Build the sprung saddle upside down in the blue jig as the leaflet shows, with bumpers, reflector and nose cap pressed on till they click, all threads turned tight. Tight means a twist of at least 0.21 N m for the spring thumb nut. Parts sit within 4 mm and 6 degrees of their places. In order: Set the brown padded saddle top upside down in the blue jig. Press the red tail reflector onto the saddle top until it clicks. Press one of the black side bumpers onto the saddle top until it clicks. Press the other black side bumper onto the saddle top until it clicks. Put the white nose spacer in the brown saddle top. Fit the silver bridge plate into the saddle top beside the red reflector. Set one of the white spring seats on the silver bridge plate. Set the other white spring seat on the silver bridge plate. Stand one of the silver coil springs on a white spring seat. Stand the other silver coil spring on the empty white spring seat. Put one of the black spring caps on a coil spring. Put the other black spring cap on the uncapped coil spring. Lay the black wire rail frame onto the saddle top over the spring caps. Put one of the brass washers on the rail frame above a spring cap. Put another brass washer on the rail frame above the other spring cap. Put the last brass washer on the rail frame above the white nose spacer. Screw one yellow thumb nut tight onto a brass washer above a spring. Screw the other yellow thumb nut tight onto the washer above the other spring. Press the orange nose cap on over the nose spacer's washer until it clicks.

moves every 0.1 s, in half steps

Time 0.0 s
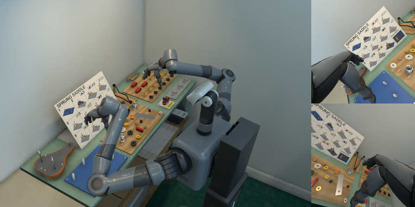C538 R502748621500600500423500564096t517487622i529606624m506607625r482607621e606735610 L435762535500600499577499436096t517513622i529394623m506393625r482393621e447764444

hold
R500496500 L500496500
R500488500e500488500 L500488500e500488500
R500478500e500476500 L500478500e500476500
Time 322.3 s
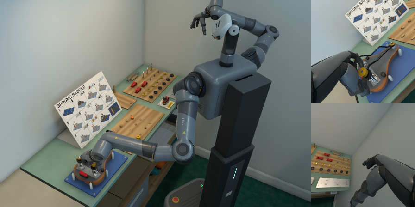C538 R574698695500600500447500585096t517487622i529606623m506607625r482607621e669685651 L431791493503600500582498443019t517478607i526429609m506456574r487459566e535733464

L502500500501394504500
L502500500498388502500
L502500502498386502500t500496500i500504500
L503500504498384502500t500490500i499510500
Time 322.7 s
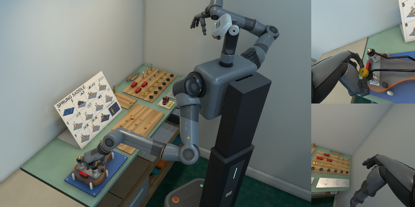C538 R574698695500600500447500585096t517487622i529606623m506607625r482607621e669685651 L431791492501600502598499522018t517478607i526429609m506456574r487459567e542751478

L502500502498404500500t500499500i500501500
Lt501498499i500502499m500500499r500500499
L498502500498508498500t502496498i500503497m500500497r500500497
L498502498498556498500t501492498i499506497
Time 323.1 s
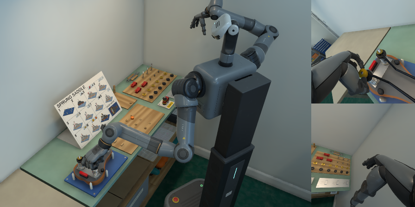C538 R573699695500600500447500585096t517487622i529606623m506607625r482607621e669685651 L431791493500600501583499555012t518474607i526434608m506456573r487459566e539759488

L498500498500586500500m500500497r500500497
L498500498500598500500t500492498i499507498m500500497r500500497
L498500498500600500500m500500497
L498500500502598500500m500500497r500500497
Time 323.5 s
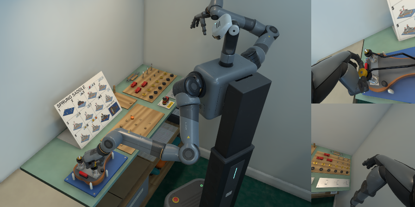C538 R574698695500600500447500585096t517487622i529606623m506607625r482607621e669685651 L431791493501600500599499490009t518472607i526435608m506456569r487459562e542745472

L498500500502598500500m500500497r500500497
L498502500502598500500m500500497e444438461
L498502502502598500500m500500497r500499497e437486497
L499500504502600500500
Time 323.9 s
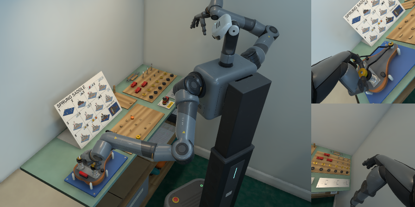C538 R574698695500600500447500585096t517487622i529606623m506607625r482607621e669685651 L430792493501600500567499426009t517471607i526434608m506456566r487459559e531732464

L499500504502600500500m500499498
L501500504502598498500m500499498r500499499
L501500504500584498500t501495499i500505499m500500499
L501500504500548500500t500499500i500501500m500501501r500500501
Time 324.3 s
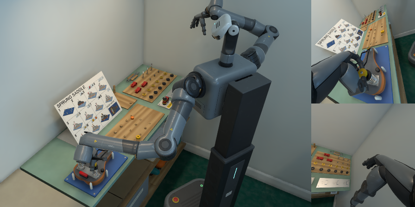C538 R573698695500600500447500585096t517487622i529606623m506607625r482607621e669685651 L430792494502600500503500400010t518472607i526435608m506455564r486458557e513730467

L503500504500516500500t500501500i500499500r500501501
L502500502t499501500i500498500
Lt499502500i500497500
Lt499502500i500497500
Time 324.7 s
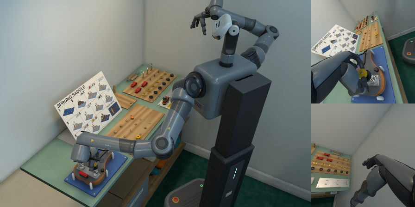C538 R574698695500600500447500585096t517487622i529606623m506607625r482607621e669685651 L431791494501600500496500400013t517474607i526433608m506456565r487459558e511729468

Lt500504500i500497500
L500500500
L500500500500498500500
L500500498500462500500m500500504r500501503
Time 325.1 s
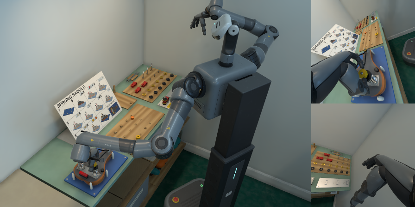C538 R574698695500600500447500585096t517487622i529606623m506607625r482607621e669685651 L430792494502600500496500400018t517478607i526430608m506456565r487459558e511729468

L499500496498418500500i500499500m500500506r500501505
L501500494498392500500m500501507r500501506
L501498494500386502500t500501500m500500506r500500506
L501498496501390504500r500500504e591522500
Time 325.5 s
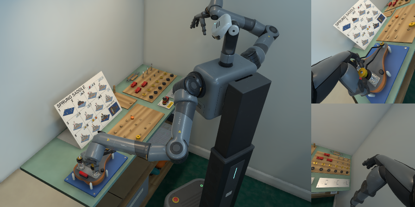C538 R574698695500600500447500585096t517487622i529606623m506607625r482607621e669685651 L430792493503600499563498423018t517478607i526429608m506457572r487460564e529732464

L502498500501396504500
L502500500500394502500m500499501r500500501e560566542
L502500500500390502500
L502500502498388502500m500500501
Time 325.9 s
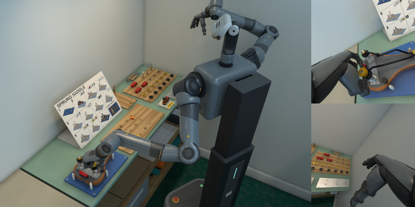C538 R574698695500600500447500585096t517487622i529606623m506607625r482607621e669685651 L431792492502600501600498492019t517479607i526429608m506456574r487460566e542745472

L502498502498388502500
L502498502498416502500t500495500i499504500
L500500502498460500500
L500502500498490500500i500504500
